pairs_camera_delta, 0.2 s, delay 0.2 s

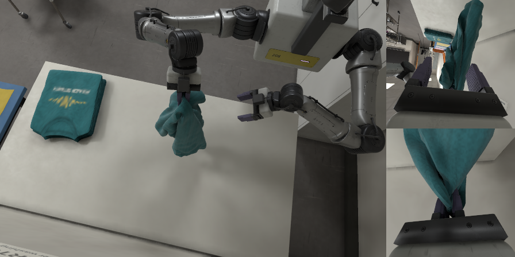R -29 -82 737, -5 82 58, 100 5 2, 10. L 181 -77 890, -84 15 53, -4 94 -34, 74. Base. Camera 1138, 3 -34 -94

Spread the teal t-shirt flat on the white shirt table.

R: position x=+0 y=+0 z=+0 rotation rx=+0.0 ry=+0.0 rz=-0.1 grip=-4 | L: position x=-9 y=-12 z=-12 rotation rx=-0.6 ry=-4.2 rz=-1.1 grip=-4
